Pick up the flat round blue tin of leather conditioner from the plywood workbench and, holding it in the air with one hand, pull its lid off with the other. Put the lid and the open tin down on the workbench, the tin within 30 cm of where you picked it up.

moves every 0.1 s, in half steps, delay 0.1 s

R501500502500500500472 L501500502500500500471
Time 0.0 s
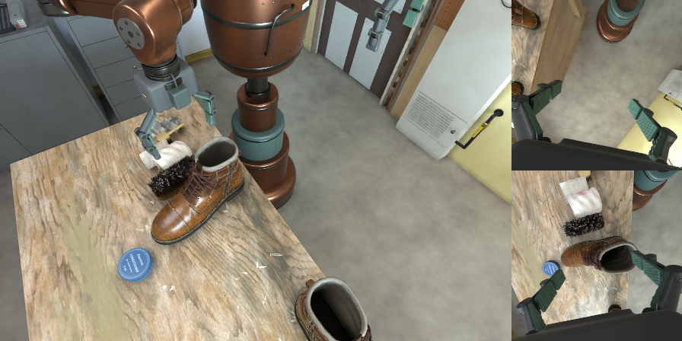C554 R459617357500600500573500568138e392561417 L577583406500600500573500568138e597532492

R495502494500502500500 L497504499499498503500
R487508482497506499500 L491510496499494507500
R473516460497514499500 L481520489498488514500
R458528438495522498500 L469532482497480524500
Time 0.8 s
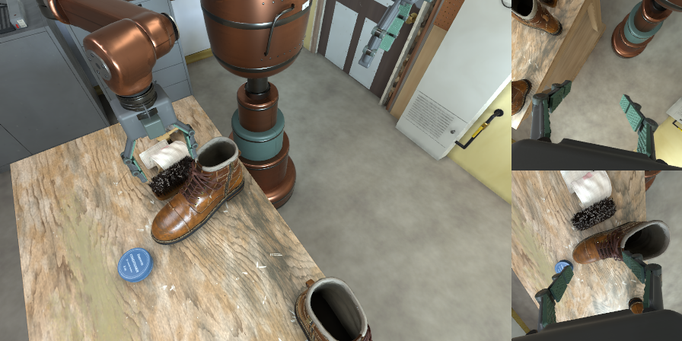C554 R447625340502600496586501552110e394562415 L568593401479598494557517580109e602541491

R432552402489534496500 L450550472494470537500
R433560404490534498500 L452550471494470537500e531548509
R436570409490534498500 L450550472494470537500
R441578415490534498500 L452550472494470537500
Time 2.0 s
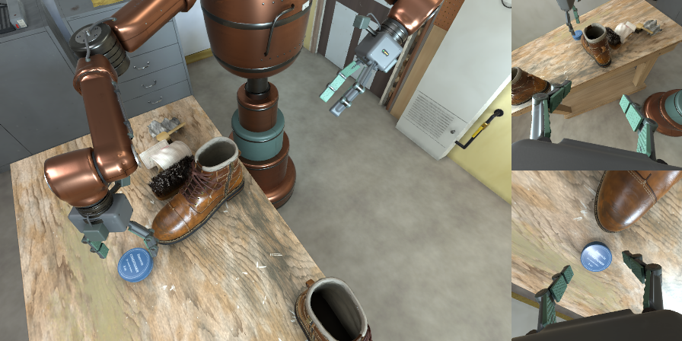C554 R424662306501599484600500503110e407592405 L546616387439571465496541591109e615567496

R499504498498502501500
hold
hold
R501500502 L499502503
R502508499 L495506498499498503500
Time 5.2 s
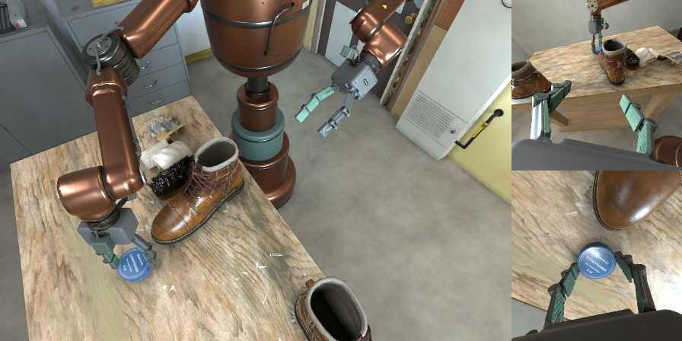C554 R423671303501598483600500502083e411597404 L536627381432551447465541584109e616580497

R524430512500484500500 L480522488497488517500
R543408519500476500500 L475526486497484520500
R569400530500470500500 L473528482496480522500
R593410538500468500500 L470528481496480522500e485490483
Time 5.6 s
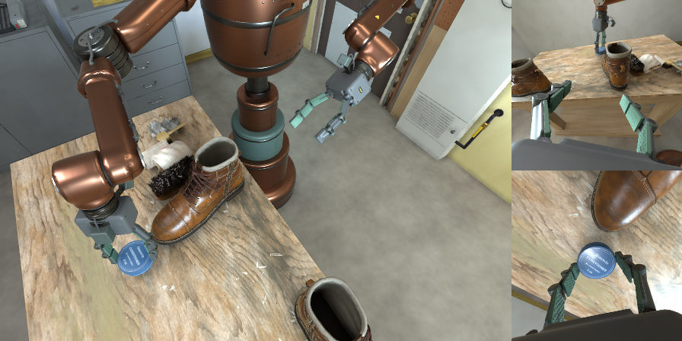C554 R428659305502598482599500512083e407592405 L532631378432544442455538581109e615584497

R614432548502466499500e487468502 L470528480496480522500e475466472
R625450551502466499500 L470528480496482522500e461446459
R630460553502466499500 L472526476496482522500e452448455
R633466554502466499500 L477524471496480522500e449466456
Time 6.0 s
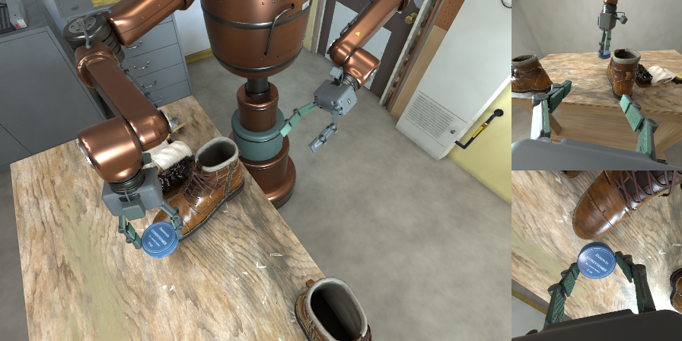C554 R449647314505598483594501533083e405586405 L526636374434532432440532574109e609578491

R633468554502466499500 L478524471496478522500e452492464
R634466553502466499500 L478522469496478522500e451512464
R632466552502468499500 L477518464496480522500e454524472
R632466552502468499500 L478514462496480522500
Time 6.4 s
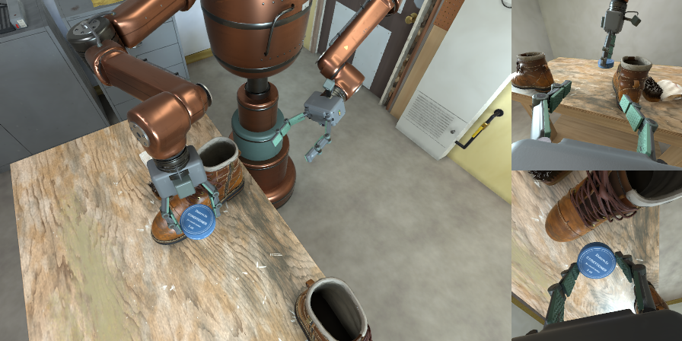C554 R469643322508598485587501549083e408587403 L523640369438523425429526566109e604578486

R630468553502468499500 L479510459497482521500
R630466553499466498500 L481506458496480522500
R627466552499466498500 L481502454497478524500
R622468550499468498500 L478502448496476527500
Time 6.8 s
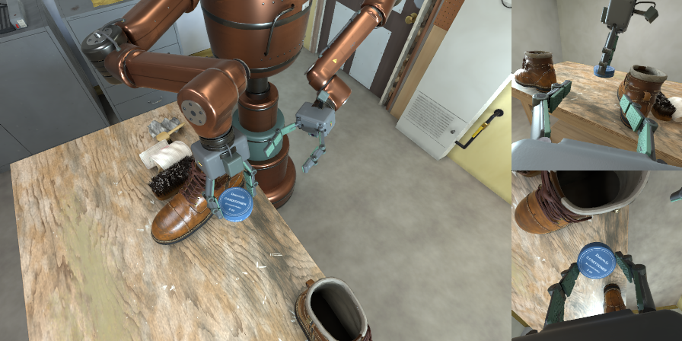C554 R494636332511598486575501567083e419590397 L519642361446512417418516556109e594587482

R599474542502476499500 L473500438495474530500e423560476
R573482530502482499500 L468502429496474531500e408566477
R539488516 L463500418497478524500e390562477
R515494508 L461500414496486515500e376556480
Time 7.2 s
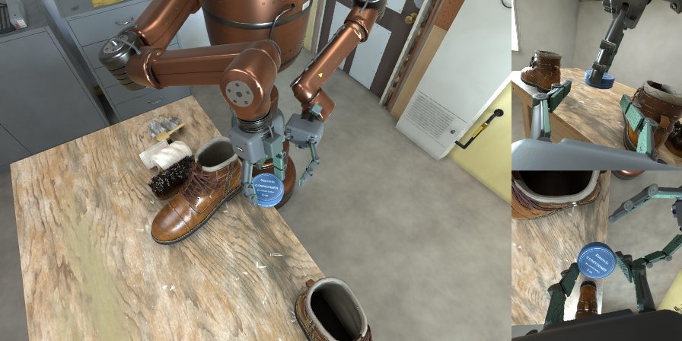C554 R508633337513599489566500575083e428591394 L514642349457502410410502544109e580598478

L467498429
L477502449498496501460
L488500472500498500460
L495500487500498500460
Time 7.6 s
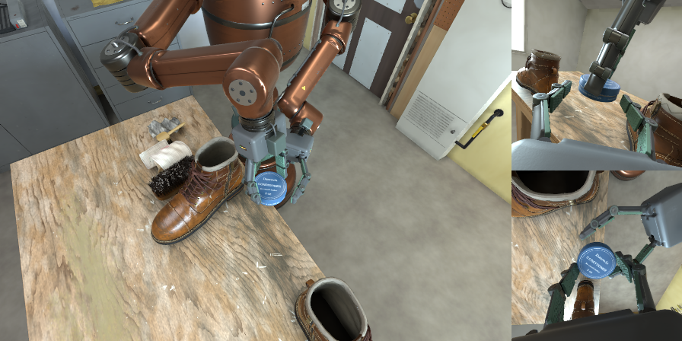C554 R508633338513598489566500576083e428591394 L509642339459500409409500541107e566603476

L500498496500500500460
R501498502 L500500500500500500460
L500500500500500500460
L503500501500500500460
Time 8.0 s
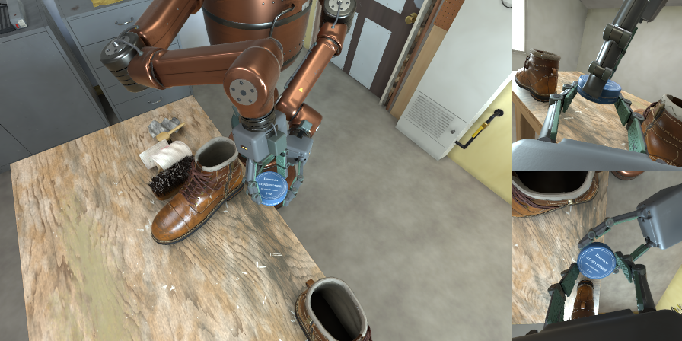C554 R508633338513598489565500576083e428591394 L509642338459500409409500541078e562604476

L503498501500500500490
L503498501500500500490
L502498499500498500490
hold
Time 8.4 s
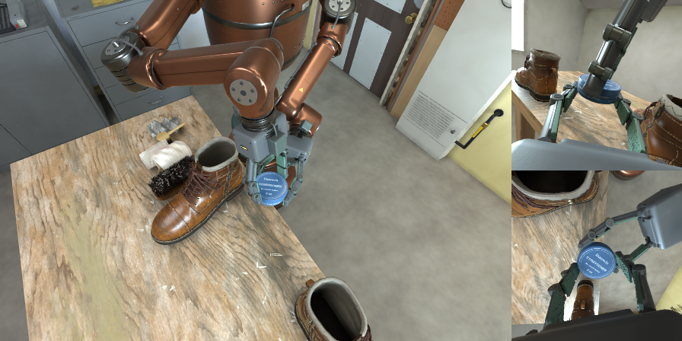C554 R508633338513598489566500576083e428591394 L509642338459500409409500541077e562604476

hold
hold
R499492503
R499486503
R499478503
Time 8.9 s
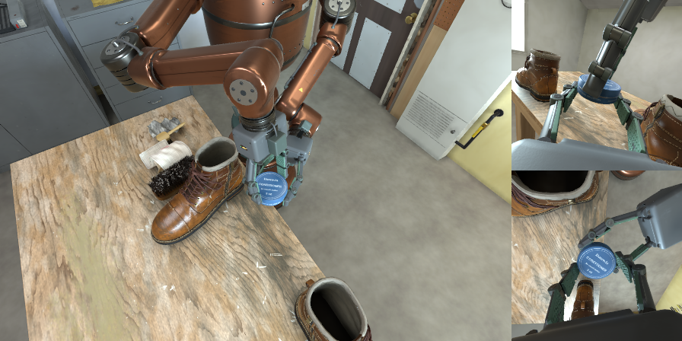C554 R508633337513598489565500576083e428591394 L509642338459499409409500541077e562604476

R500472504 L503502501
R502464504500500500500 L503504501502500499500
R502464504 L501500502
R501464502
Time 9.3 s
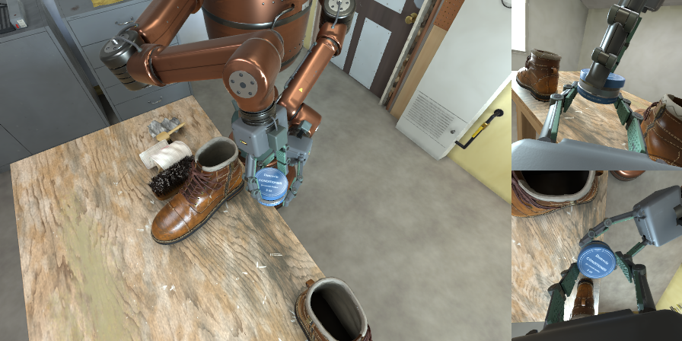C554 R508628338513598489565500576083e428589393 L509642338460500409409500540077e562604476

R501466502
R500476500
R500486500
hold
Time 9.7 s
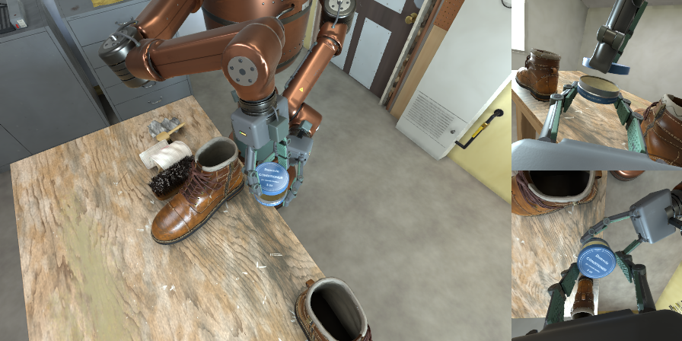C554 R508624338513598489565500576083e429587393 L509642338459500409409500541077e562604476

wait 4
L501498502
L502496504
hold
hold
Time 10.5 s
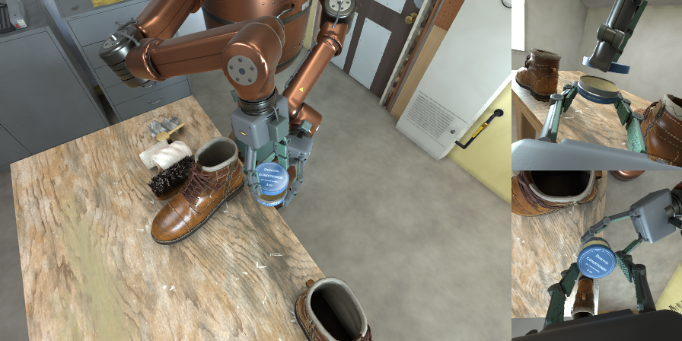C554 R508623338513598489565500576083e429587393 L509642338459500409409500541077e563604476

hold
hold
R498498487
R498498470500502500500
R497498437
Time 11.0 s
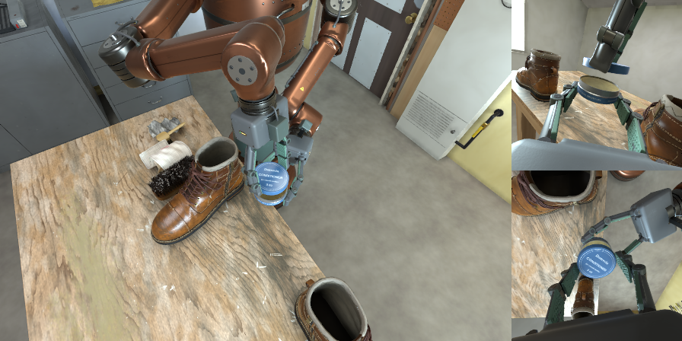C554 R508623337513598489565500576083e430587392 L509642338459500409409500541077e563604476

R497500410500504500500
R495508388498504501500
R492516378498506501500
R493538385
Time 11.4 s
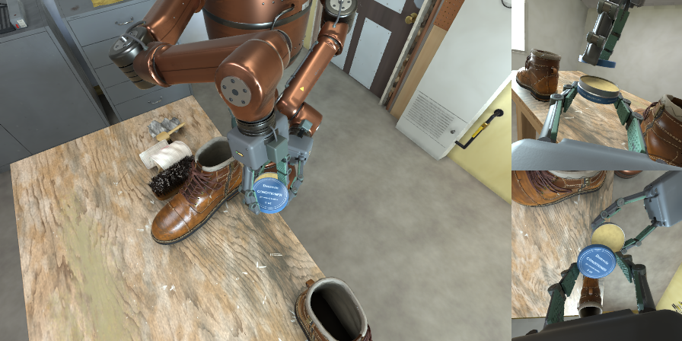C554 R507623324513599490567499575083e438586390 L509642338459500409409500541077e563604476

R493560398496506500500
R496590421496506500500
R497610445494506501500
R499622471496506500500
